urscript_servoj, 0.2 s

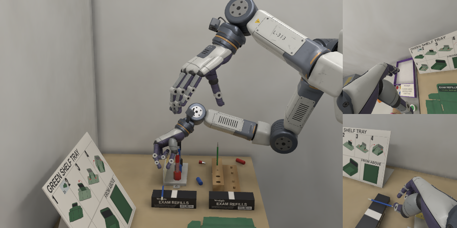R joints 3 23 34 91 49 -67 5, 516 -483 108, 27 47 -84, 89 -46 2, 6, tips 15 31 124, 16 61 125, 6 43 73, -10 40 65, -21 39 59. L joints 91 12 -66 83 53 -98 61, 625 -8 452, 0 0 -100, -100 0 0, 96, tips 15 12 123, 21 -106 124, 4 -106 125, -13 -107 122, -28 -104 102. Torso joints 851. Base. Camera 1090 915 718, -38 -88 -27, -92 40 0
servoj([0.0489, 0.4010, 0.5882, 1.5829, 0.8599, -1.1733, 0.0806]) # right
rq_move(239) # right
set_thumb([0.015, 0.031, 0.124]) # right
set_index([0.016, 0.061, 0.125]) # right
set_middle([0.006, 0.043, 0.073]) # right
set_ring([-0.010, 0.040, 0.065]) # right
set_little([-0.021, 0.039, 0.059]) # right
servoj([1.5946, 0.2065, -1.1574, 1.4463, 0.9290, -1.7162, 1.0618]) # left
rq_move(0) # left
set_thumb([0.015, 0.012, 0.123]) # left
set_index([0.021, -0.106, 0.124]) # left
set_middle([0.004, -0.106, 0.125]) # left
set_ring([-0.013, -0.107, 0.122]) # left
set_little([-0.028, -0.104, 0.102]) # left
set_torso([0.851])
set_base([0.000, 0.000, 0.0000])

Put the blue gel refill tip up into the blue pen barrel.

servoj([0.0493, 0.4012, 0.5876, 1.5832, 0.8590, -1.1737, 0.0812]) # right
rq_move(235) # right
set_thumb([0.014, 0.030, 0.124]) # right
set_index([0.015, 0.063, 0.125]) # right
set_middle([0.006, 0.043, 0.075]) # right
set_ring([-0.010, 0.040, 0.066]) # right
set_little([-0.021, 0.039, 0.060]) # right
set_base([0.000, 0.000, 0.0002])
